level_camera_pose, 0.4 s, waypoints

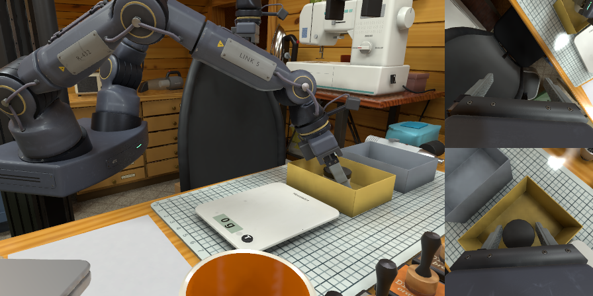R 254 270 616, 50 87 -5, -11 1 -99, 71. L 69 60 880, 0 100 0, -21 0 -98, 110. Camera 305, 0 31 95, 100 0 0
R563568404550587495489501401071 L517515470500600500479500402110

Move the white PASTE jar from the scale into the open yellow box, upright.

R562562404550587495489501401071
